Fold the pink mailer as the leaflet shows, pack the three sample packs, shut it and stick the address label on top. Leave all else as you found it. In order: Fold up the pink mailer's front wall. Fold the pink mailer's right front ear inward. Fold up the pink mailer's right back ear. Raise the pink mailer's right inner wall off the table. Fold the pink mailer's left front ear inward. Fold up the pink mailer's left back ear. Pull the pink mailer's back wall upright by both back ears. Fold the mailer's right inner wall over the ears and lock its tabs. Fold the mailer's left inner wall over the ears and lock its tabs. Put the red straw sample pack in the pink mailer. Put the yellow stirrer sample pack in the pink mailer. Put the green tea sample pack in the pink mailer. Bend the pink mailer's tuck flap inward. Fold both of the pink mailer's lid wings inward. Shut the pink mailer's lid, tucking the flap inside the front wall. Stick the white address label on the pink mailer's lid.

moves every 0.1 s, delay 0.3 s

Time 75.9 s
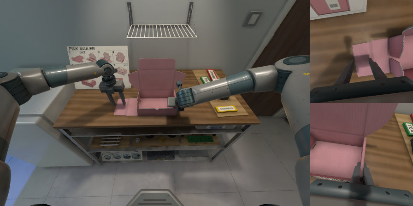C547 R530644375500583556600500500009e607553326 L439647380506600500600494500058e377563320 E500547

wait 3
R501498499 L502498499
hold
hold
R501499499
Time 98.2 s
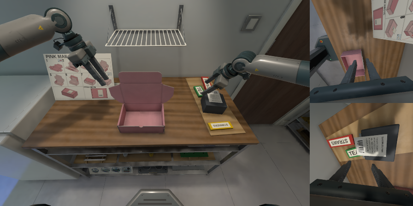C547 R577622395479588543453530417080e642549297 L436591369531595500500500600036e360542306 E500547

R535499552502551517500
R534502552502551517500
R533507550501549516500
R529525543501537512500
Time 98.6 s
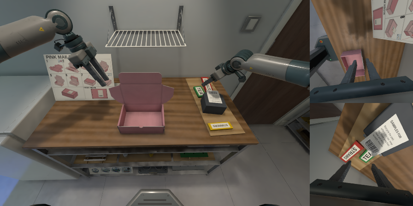C547 R587623410487585552416519449080e638552302 L436592369531595500501500600036e360542306 E500547

R522540534e470524525
R514538521501510502500
R507524510
hold
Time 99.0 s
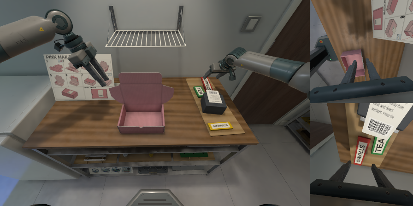C547 R598627427501583555400501501080e630555310 L436592369531595500501500600036e360542305 E500547

hold
hold
hold
hold
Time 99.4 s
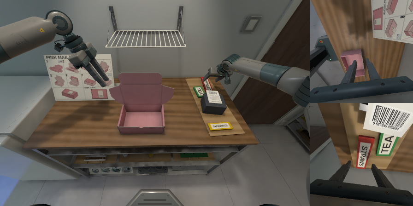C547 R601635431503583556400500506080e626561314 L436593368531595500501500600036e359542305 E500547

R500499499
R499507500
R498520503
R497530505
R498530506
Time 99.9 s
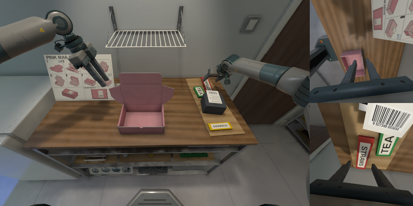C547 R601635431504583556400500506080e625561314 L436593368531595500501500600036e359542305 E500547

R499523505
R500515503
R500508502501500500468
hold
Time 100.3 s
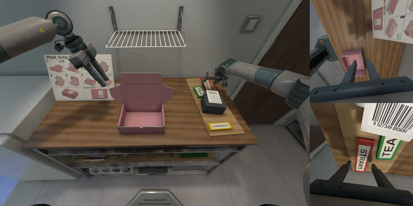C547 R600643432504583556400500506080e623565316 L436593368531595500501500600036e359542305 E500547

hold
R500500499500500500500
R500486499
R500462499500500500494
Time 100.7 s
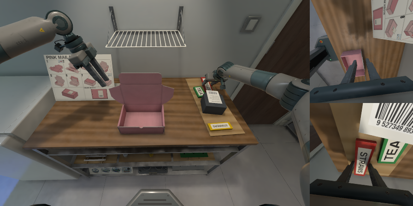C547 R600647434504583556400500506054e621567316 L436593368531595500501500600036e359542305 E500547

R495440491500496500500
R486431477500489500500
R476441459500481500500e534469474
R467460443500476501500
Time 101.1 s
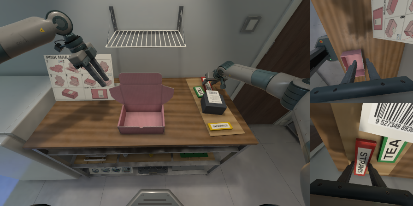C547 R600646434504583556400500506053e622566316 L436593369531595500501500600036e359542305 E500547

R461478431499473501500
R457491424499472501500
R455496422499471500500
R454499420499471500500e528499465
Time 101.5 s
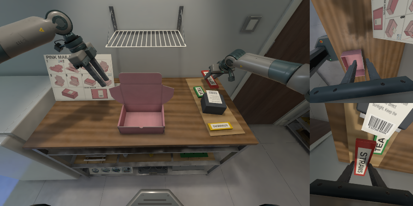C547 R595625425496582557400501491053e632556309 L436592368531595500501500600036e360542305 E500547

R454499420499471501500e524497468
R454500419499471501500
R454500419499471501500
R454500418499471501500
